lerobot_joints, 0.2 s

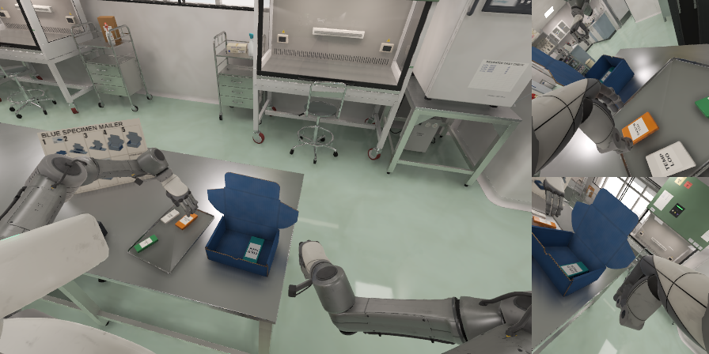R joints 75 76 -118 135 -15 -48 112, 525 -205 164, 24 9 -97, 90 35 26, 0, tips 23 48 87, 19 51 134, 7 47 81, -11 44 72. L joints 74 52 -115 49 -15 69 51, 672 311 86, 5 -5 -100, 31 95 -3, 62, tips 12 -12 134, 25 -90 135, 7 -89 135, -11 -90 131. Torso joints 780. Base. Camera 83 -193 894, 72 19 -66, 28 -96 3
{"right_j1.pos": 75.3, "right_j2.pos": 76.0, "right_j3.pos": -118.3, "right_j4.pos": 134.6, "right_j5.pos": -14.6, "right_j6.pos": -48.4, "right_j7.pos": 111.6, "right_grip.pos": 0, "right_thumb_x.pos": 22.5, "right_thumb_y.pos": 47.9, "right_thumb_z.pos": 86.9, "right_index_x.pos": 18.8, "right_index_y.pos": 51.1, "right_index_z.pos": 134.3, "right_middle_x.pos": 7.1, "right_middle_y.pos": 47.2, "right_middle_z.pos": 80.6, "right_ring_x.pos": -10.9, "right_ring_y.pos": 43.5, "right_ring_z.pos": 71.6, "left_j1.pos": 73.5, "left_j2.pos": 51.6, "left_j3.pos": -114.6, "left_j4.pos": 49.0, "left_j5.pos": -15.0, "left_j6.pos": 68.8, "left_j7.pos": 51.0, "left_grip.pos": 60, "left_thumb_x.pos": 12.2, "left_thumb_y.pos": -11.7, "left_thumb_z.pos": 133.7, "left_index_x.pos": 25.0, "left_index_y.pos": -90.0, "left_index_z.pos": 135.3, "left_middle_x.pos": 6.9, "left_middle_y.pos": -89.5, "left_middle_z.pos": 135.5, "left_ring_x.pos": -11.1, "left_ring_y.pos": -90.0, "left_ring_z.pos": 131.4, "t1.pos": 779.8, "forward.pos": 0.0, "left.pos": 0.0, "turn_left.pos": 0.0}

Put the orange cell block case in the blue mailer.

{"right_j1.pos": 75.3, "right_j2.pos": 76.0, "right_j3.pos": -118.3, "right_j4.pos": 134.6, "right_j5.pos": -14.7, "right_j6.pos": -48.4, "right_j7.pos": 111.6, "right_grip.pos": 0, "right_thumb_x.pos": 22.3, "right_thumb_y.pos": 48.3, "right_thumb_z.pos": 87.6, "right_index_x.pos": 18.6, "right_index_y.pos": 51.8, "right_index_z.pos": 135.2, "right_middle_x.pos": 7.4, "right_middle_y.pos": 47.7, "right_middle_z.pos": 80.0, "right_ring_x.pos": -11.0, "right_ring_y.pos": 43.3, "right_ring_z.pos": 72.0, "left_j1.pos": 69.8, "left_j2.pos": 48.5, "left_j3.pos": -113.9, "left_j4.pos": 44.6, "left_j5.pos": -14.1, "left_j6.pos": 68.3, "left_j7.pos": 48.6, "left_grip.pos": 60, "left_thumb_x.pos": 11.9, "left_thumb_y.pos": -11.9, "left_thumb_z.pos": 133.7, "left_index_x.pos": 25.0, "left_index_y.pos": -89.9, "left_index_z.pos": 135.3, "left_middle_x.pos": 6.9, "left_middle_y.pos": -89.1, "left_middle_z.pos": 135.5, "left_ring_x.pos": -11.1, "left_ring_y.pos": -90.1, "left_ring_z.pos": 131.4, "t1.pos": 779.9, "forward.pos": 0.0, "left.pos": 0.0, "turn_left.pos": 0.0}
